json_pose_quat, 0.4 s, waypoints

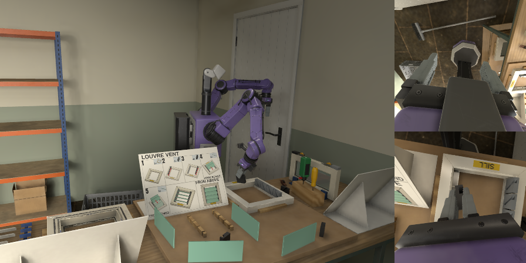R 160 -474 153, -19 50 -84, 81 56 15, 15. L 523 181 371, 0 0 -100, 0 -100 0, 94. Base. Camera -292 -1909 708, 15 97 -22, 99 -14 3
{"right": {"position": [0.160, -0.474, 0.153], "rotation": [0.203, -0.427, -0.860, -0.190], "gripper": 0.015}, "left": {"position": [0.523, 0.181, 0.371], "rotation": [0.000, -1.000, 0.000, 0.000], "gripper": 0.094}, "base": [0.000, 0.000, 0.000]}

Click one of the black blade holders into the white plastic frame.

{"right": {"position": [0.119, -0.423, 0.128], "rotation": [0.298, -0.545, -0.754, -0.215], "gripper": 0.000}}
